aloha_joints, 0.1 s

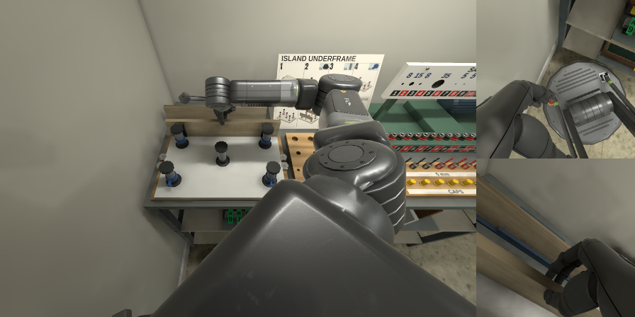R joints 56 66 -64 113 36 -92 90, 453 -395 937, 0 -5 -100, 68 -73 4, 11, tips 14 32 124, 24 57 125, 5 58 126, -11 43 56, -22 42 51. L joints -35 10 -4 140 22 -102 28, 101 145 789, -61 -35 -71, -75 -2 66, 96, tips 15 12 123, 21 -106 124, 4 -106 125, -13 -107 122, -28 -104 102. Torso joints 336. Base. Head -46 54. Camera 47 -54 1417, 40 -42 -81, -72 -69 1
[-0.604, 0.179, -0.070, 2.439, 0.388, -1.776, 0.496, 1.00, 0.015, 0.012, 0.123, 0.021, -0.106, 0.124, 0.004, -0.106, 0.125, -0.013, -0.107, 0.122, -0.028, -0.104, 0.102, 0.974, 1.147, -1.116, 1.976, 0.626, -1.611, 1.571, 0.11, 0.014, 0.032, 0.124, 0.024, 0.057, 0.125, 0.005, 0.058, 0.126, -0.011, 0.043, 0.056, -0.022, 0.042, 0.051, 0.336, 0.000, 0.000, 0.000, -0.803, 0.942]

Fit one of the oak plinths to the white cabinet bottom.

[-0.604, 0.179, -0.070, 2.439, 0.388, -1.776, 0.496, 1.00, 0.015, 0.012, 0.123, 0.021, -0.106, 0.124, 0.004, -0.106, 0.125, -0.013, -0.107, 0.122, -0.028, -0.104, 0.102, 0.976, 1.148, -1.117, 1.977, 0.628, -1.613, 1.560, 0.12, 0.015, 0.031, 0.124, 0.024, 0.058, 0.125, 0.005, 0.059, 0.126, -0.011, 0.043, 0.056, -0.022, 0.042, 0.051, 0.336, 0.000, 0.000, 0.000, -0.801, 0.939]
